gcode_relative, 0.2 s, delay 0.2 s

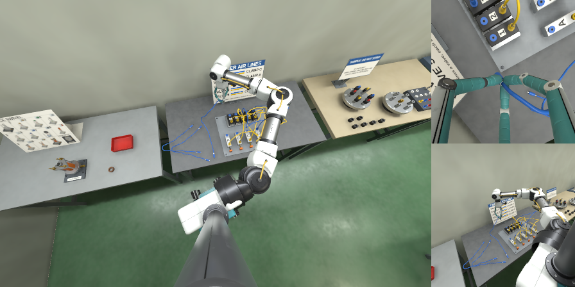R 601 -386 254, -8 1 -100, -27 96 3, 3, tips 0 -9 199, 5 4 200, -5 6 200. Base. Head -28 69. Camera 27 -36 1140, 32 -16 -93, -46 -89 0

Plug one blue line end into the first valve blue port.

G91 G1 X-4.9 Y-8.1 Z-26.7 A1.5 B0.7 C0.2 S6.7
